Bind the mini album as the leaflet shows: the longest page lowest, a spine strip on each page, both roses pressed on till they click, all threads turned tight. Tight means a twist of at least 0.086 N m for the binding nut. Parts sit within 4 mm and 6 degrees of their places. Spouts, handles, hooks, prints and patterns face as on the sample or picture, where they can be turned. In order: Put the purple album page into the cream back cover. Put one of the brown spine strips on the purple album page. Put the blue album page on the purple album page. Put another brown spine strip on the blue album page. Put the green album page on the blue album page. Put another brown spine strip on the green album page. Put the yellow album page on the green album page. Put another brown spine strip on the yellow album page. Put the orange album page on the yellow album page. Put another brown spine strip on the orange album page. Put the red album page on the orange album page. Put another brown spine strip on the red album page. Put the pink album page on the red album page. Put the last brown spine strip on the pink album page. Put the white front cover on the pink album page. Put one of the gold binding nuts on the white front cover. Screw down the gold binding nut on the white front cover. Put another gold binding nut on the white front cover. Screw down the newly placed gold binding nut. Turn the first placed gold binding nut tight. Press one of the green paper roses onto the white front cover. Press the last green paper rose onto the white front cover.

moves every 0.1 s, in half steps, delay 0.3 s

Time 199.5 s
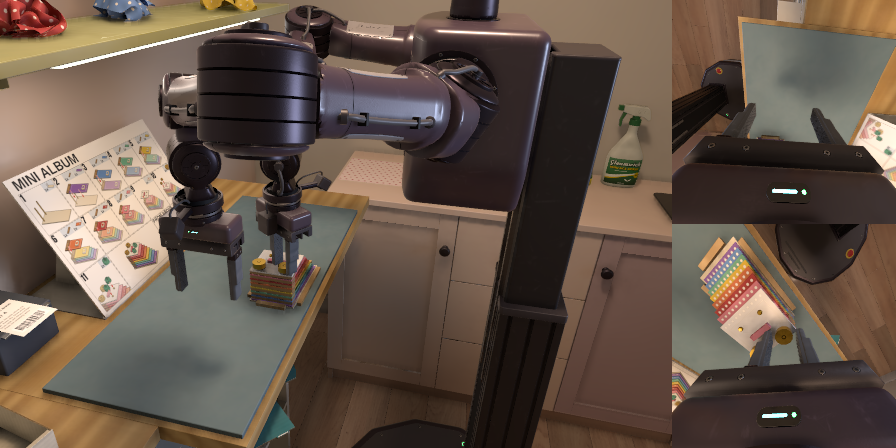C528 R479632454500600500580500440034e489531520 L454617411500600500403500524080e488526350

R501498501500388500500
R503498503501390501500e507466479
R503498503500390503500
R501498501500390500500
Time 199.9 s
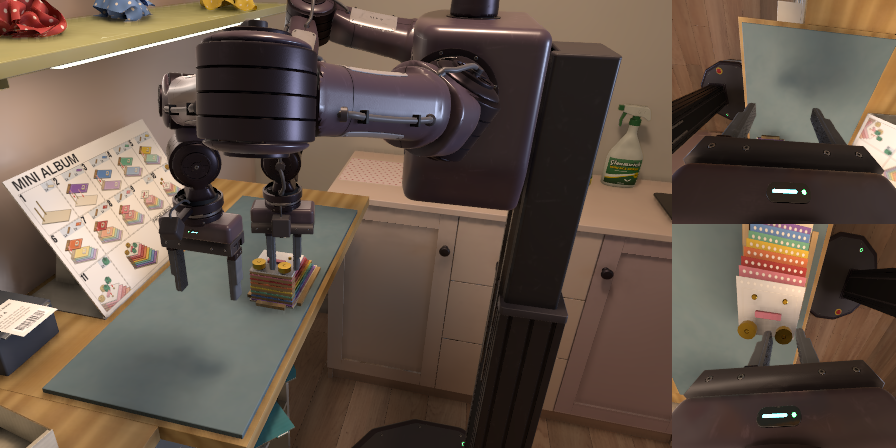C528 R479632454500600500599500510034e490526518 L454617411500600500403500524080e488525350

R503498500500390500500e513466473
R501498501500390500500
R503498503500390500500e506486489
R503498503500390500500e497504503
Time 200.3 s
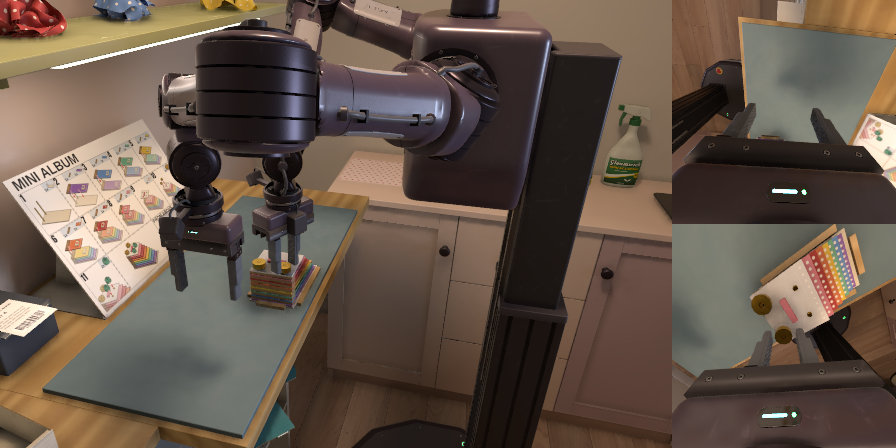C528 R479632454500600500558500581034e492518514 L454617411500600500403500524080e488525350

R503500503500390500500e497506503
R501500501499390501500e500500497
R501498501499390501500e500500497
R503498500501390501500e500500497
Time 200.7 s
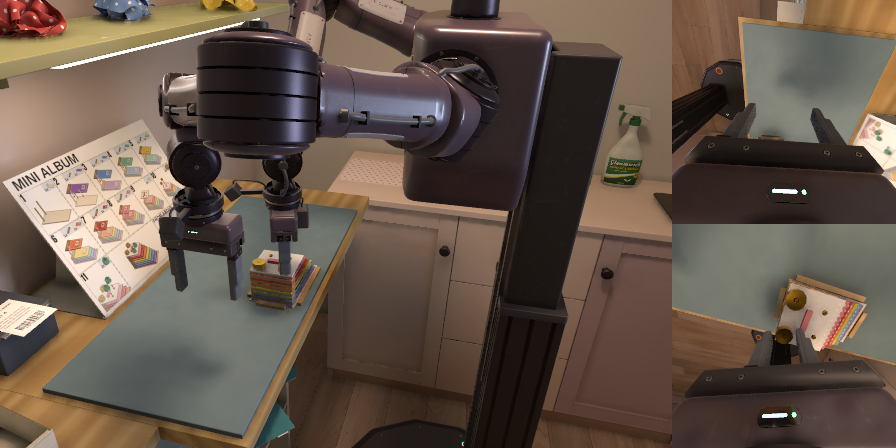C528 R479632454500600500467500595034e494514511 L454617411500600500403500524080e488525350

R503498500501390501500e500502497
R501498501500390500500e499504501
R503498503500390500500e499504501
R503500503500390500500e499502499
